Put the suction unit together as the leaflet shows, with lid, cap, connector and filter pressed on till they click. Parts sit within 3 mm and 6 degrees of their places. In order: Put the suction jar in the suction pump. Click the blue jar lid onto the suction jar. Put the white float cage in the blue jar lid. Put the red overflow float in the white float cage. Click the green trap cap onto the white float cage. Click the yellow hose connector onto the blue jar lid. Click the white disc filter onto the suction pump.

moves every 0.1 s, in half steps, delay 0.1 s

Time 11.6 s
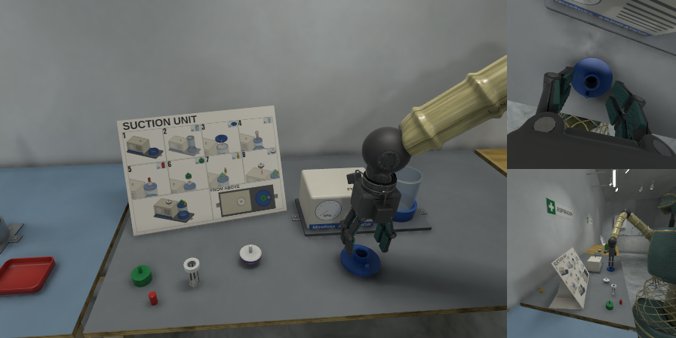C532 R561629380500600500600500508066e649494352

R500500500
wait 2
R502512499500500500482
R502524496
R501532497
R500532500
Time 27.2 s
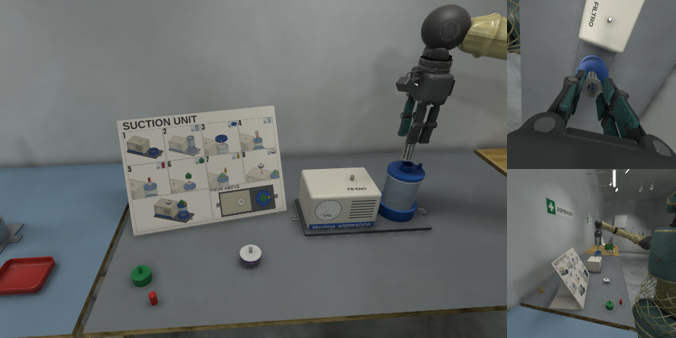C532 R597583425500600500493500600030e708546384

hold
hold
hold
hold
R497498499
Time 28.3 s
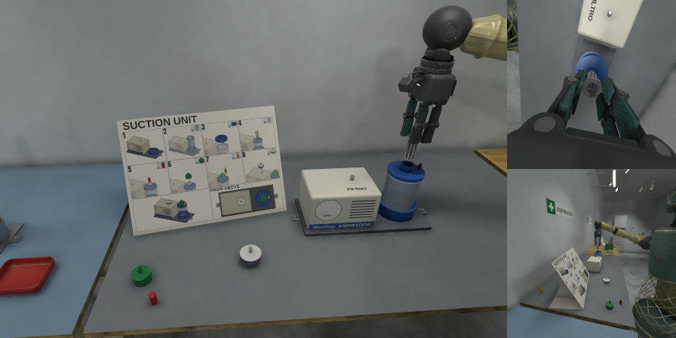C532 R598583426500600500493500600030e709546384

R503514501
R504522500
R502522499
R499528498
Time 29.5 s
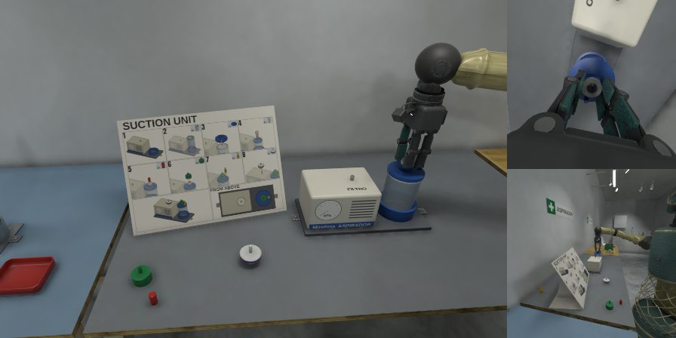C532 R598601426500600500493500600030e711553384

hold
R500502500500500500518
hold
hold
R499498498
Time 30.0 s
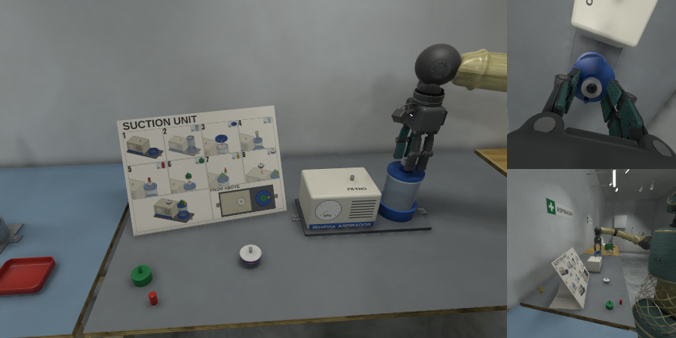C532 R598601427500600500493500600048e711553384

R498486497
R492468495
R471462485e480474510
R436470470
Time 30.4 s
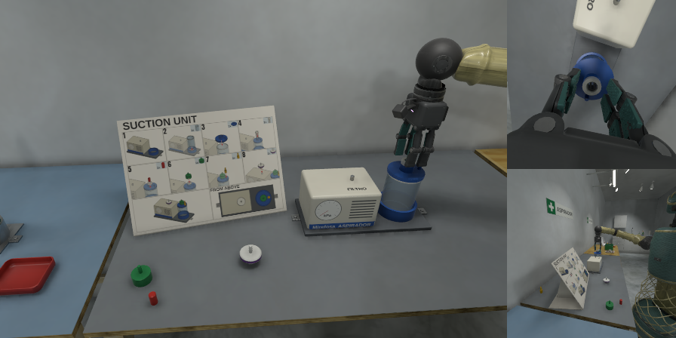C532 R597597426500600500493500600048e710552384

R410484460
R402494453
R401502452500500500484
R401508452
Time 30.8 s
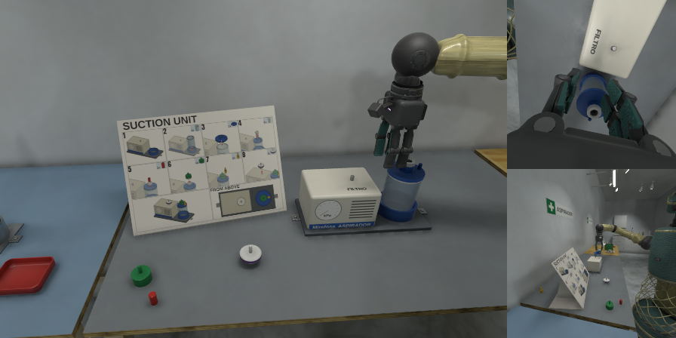C532 R579594417501600501493500600048e698538389

R399512453
R399512453
R399514453
R399516453
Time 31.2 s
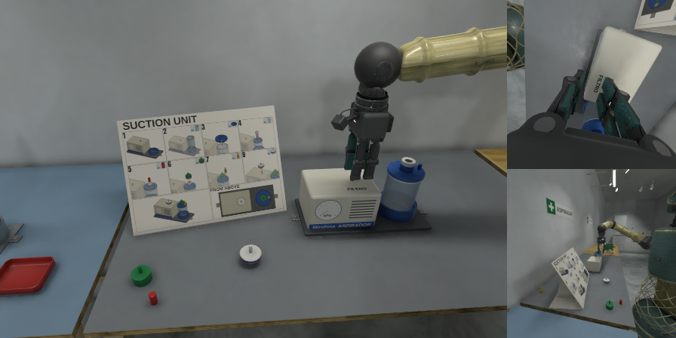C532 R557597407501600501493500600032e679525394

R400518455
R400518455e398476518
R400518455
R400520455
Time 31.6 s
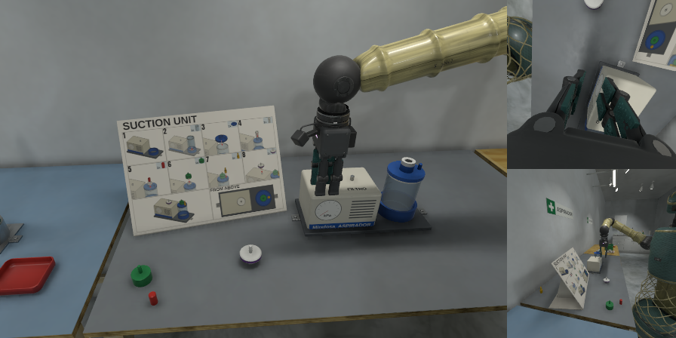C532 R536601396501600500493500600032e656516398

R400522455
R400522455
R401524456
R403524455
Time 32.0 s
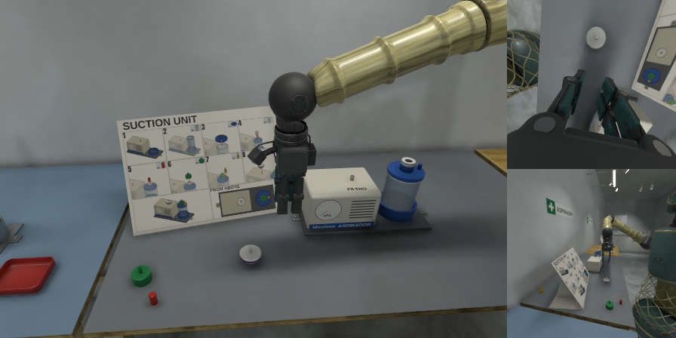C532 R517605388501600500493500600032e632512399

R400526455
R401526456
R401528456
R403528455
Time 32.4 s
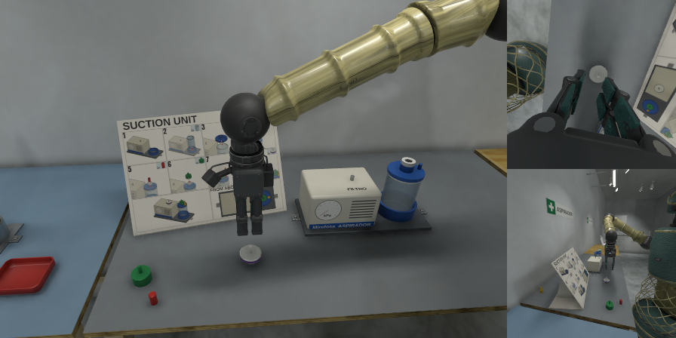C532 R494612376501600500493500600032e608512397

R403532455
R401532456
R402534458
R405536459
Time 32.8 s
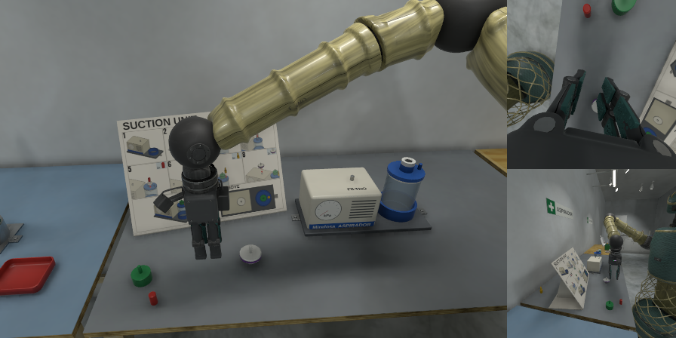C532 R473619366501600500493500600032e585515393

R405538459
R408540459
R418536464
R439528475
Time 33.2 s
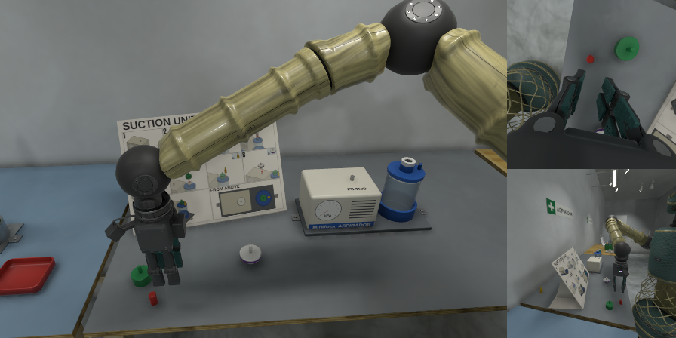C532 R454627357501600500493501600032e564523386

R463518486
R485508495
R497502499
hold
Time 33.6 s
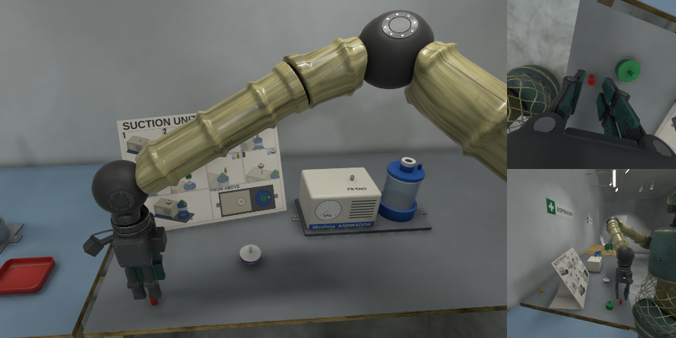C532 R447631354501600500493500600032e555527382

hold
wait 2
R501500502
R504500502
hold
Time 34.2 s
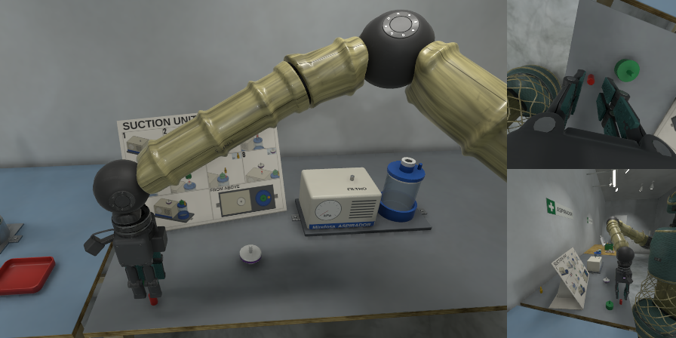C532 R447631354500600500493500600032e555527382

hold
hold
R499516498500500500496
R498534497
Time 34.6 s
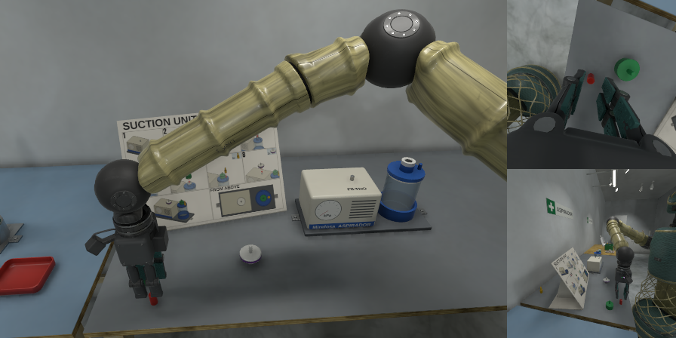C532 R447631354500600500493500600032e556527383

R498542497
R498534497
R501518497
hold
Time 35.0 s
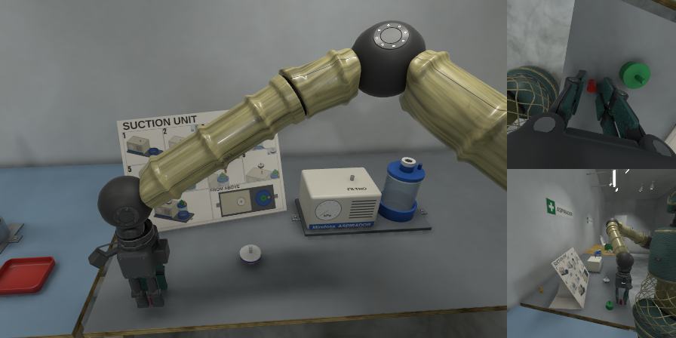C532 R447639354500600500493500600028e553531383

hold
R500500500500500500472
hold
hold
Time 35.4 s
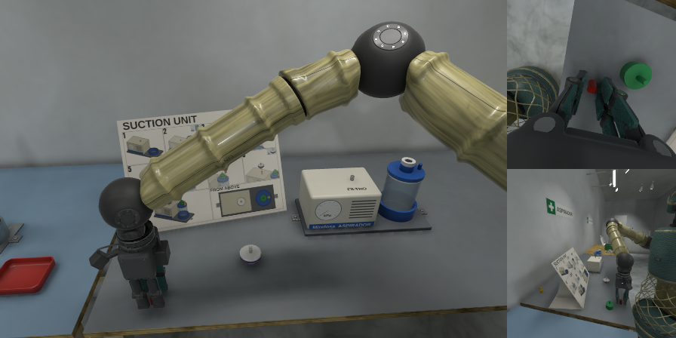C532 R447639354500600500493500600020e553531383

hold
hold
hold
R503478501
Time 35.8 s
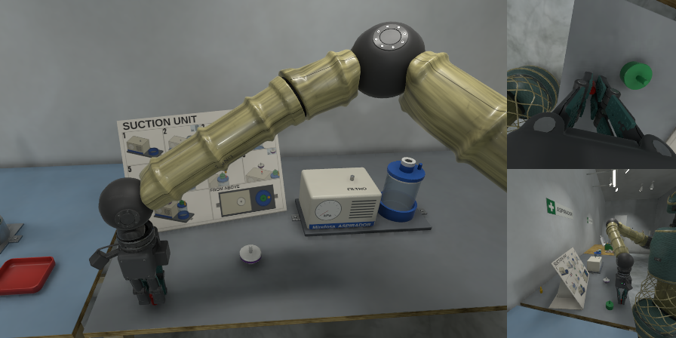C532 R447639354500600500493500600009e553531383

R508456505
R530438514
R556432524
R575434533
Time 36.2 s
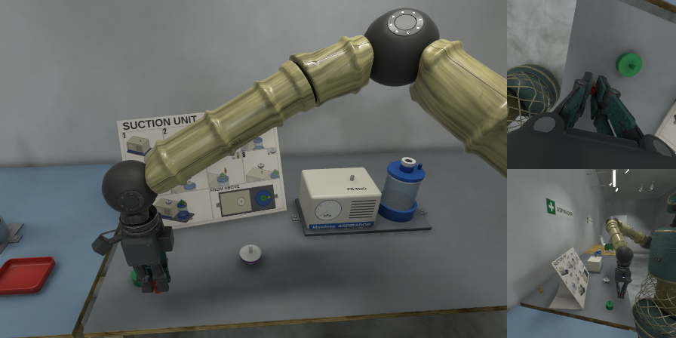C532 R451629356500600500493500600009e558527384

R585442536e590452526
R588450539
R591454542
R593460543
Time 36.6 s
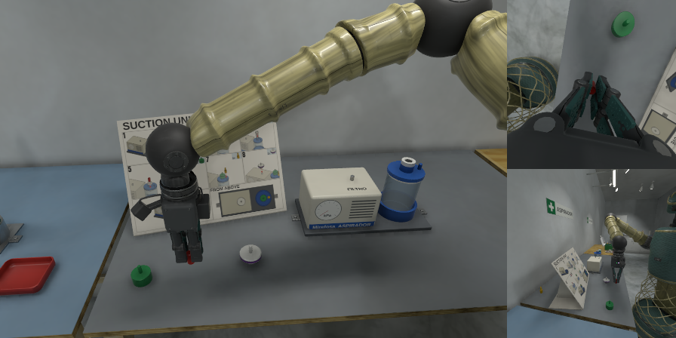C532 R469617364499600500493500600009e577517390

R593462543
R595462541
R595464541
R596468543
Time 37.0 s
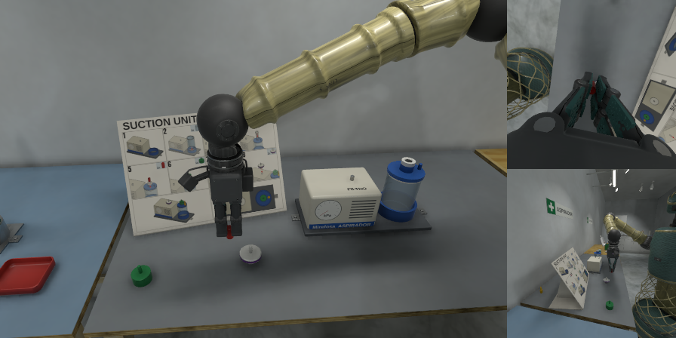C532 R489609373499600500493500600009e599512395

R596470543
R596470543
R595472541
R596474543
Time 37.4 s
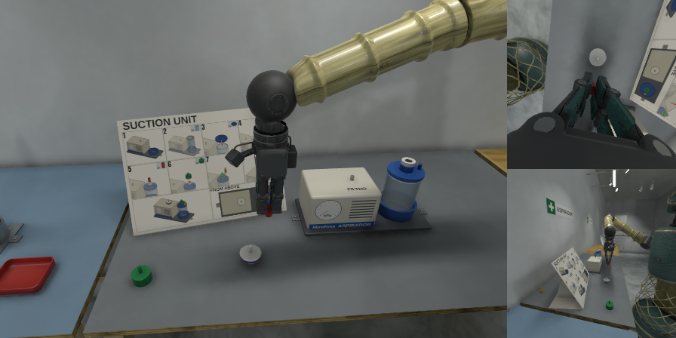C532 R509602383499600500493500600009e622510398

R596474543
R596474543
R597476545
R597480545
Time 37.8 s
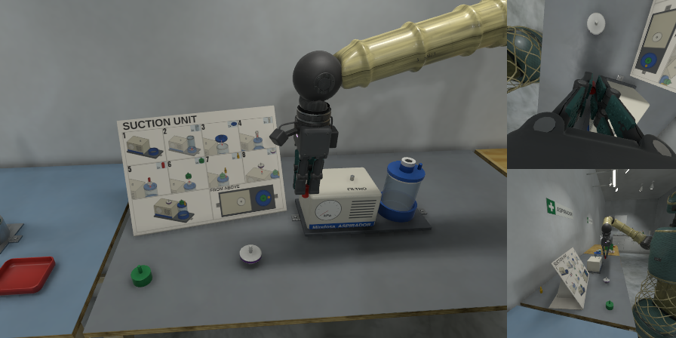C532 R530597392500600500493500600009e645513398

R599482544
R599482544
R599482544
R599484544
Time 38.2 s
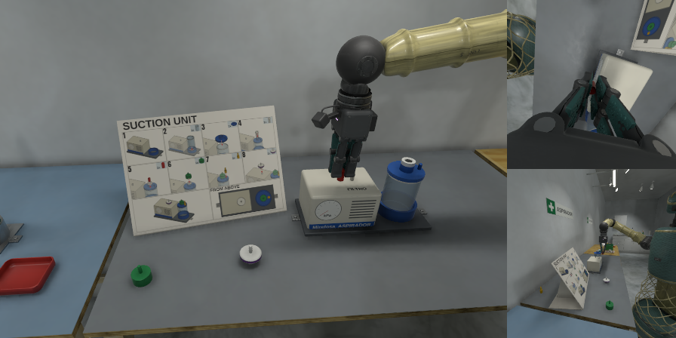C532 R551592402500600500493500600009e668519396

R597486545
R597490545
R600492545
R600494545
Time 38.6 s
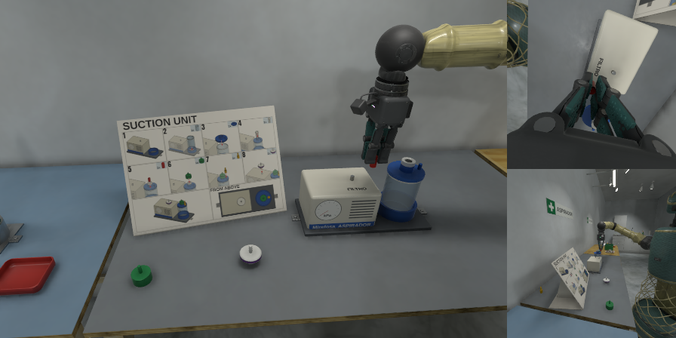C532 R572590412500600500493500600009e689529391

R600498545
R597502545
R593506543
R574508534
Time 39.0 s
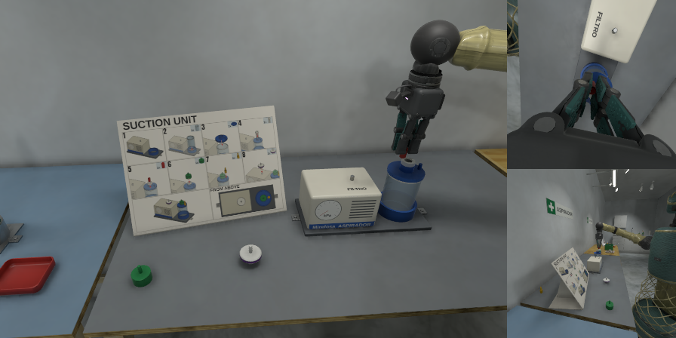C532 R593589422500600500493500600009e705544386

R553508523
R526506512
R509502504
R502500499500500500500
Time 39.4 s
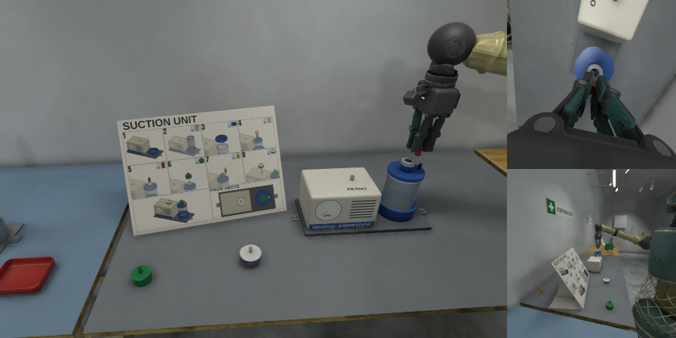C532 R602591426500600500493500600009e713554383

hold
R497500499
R484500501
R469502500
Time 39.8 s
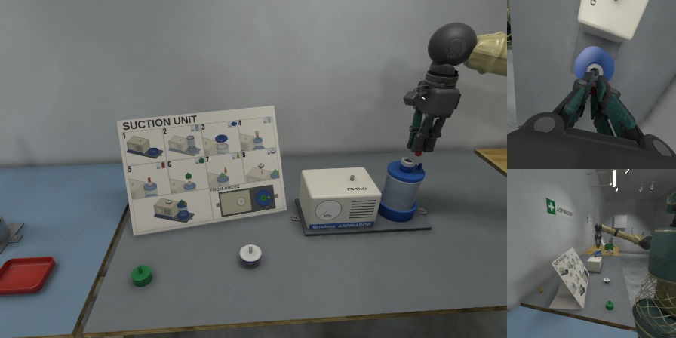C532 R602591427500600500493500600009e713554382

R474510500
R487518499
R499522498
R499522498
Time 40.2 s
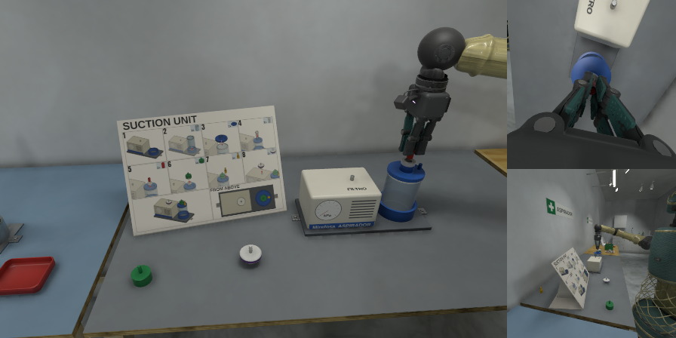C532 R598594427500600500493500600009e710550384

R499520498
R499516498
R500510500
hold
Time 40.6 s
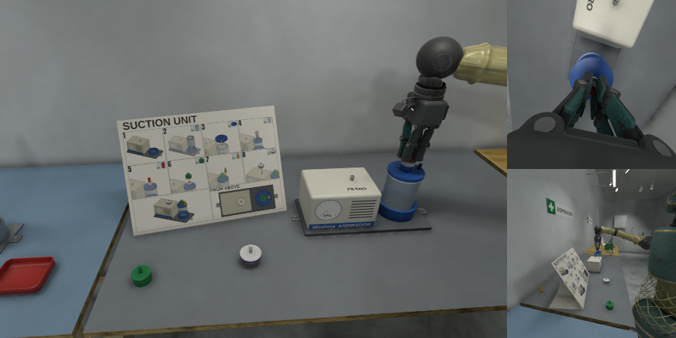C532 R598598427500600500493500600009e711552384

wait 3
R499498498
hold
R498498497
hold
hold
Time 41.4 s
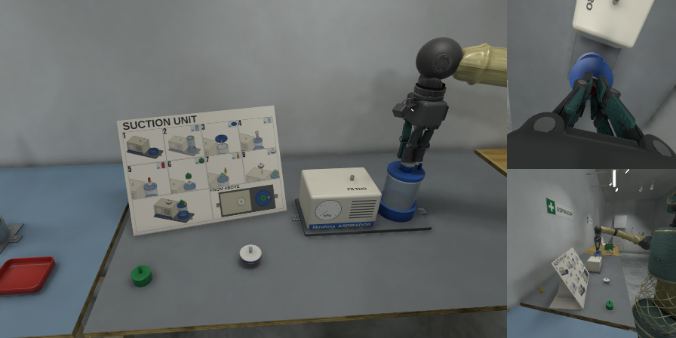C532 R598598426500600500493500600009e711552384

hold
R500498500500500500513
hold
hold
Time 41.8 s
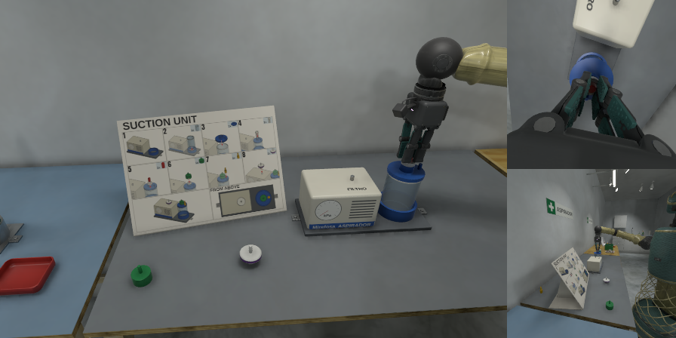C532 R598598427500600500493500600022e711552384

R499500498
R492492495e493498504
R481478493e485482507
R457474485e471462514
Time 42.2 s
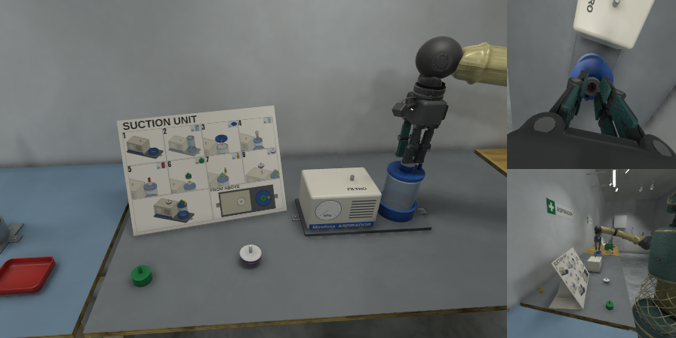C532 R597597426500600500493500600022e710552384

R426486473
R405500466
R399510464
R398514463500500500510
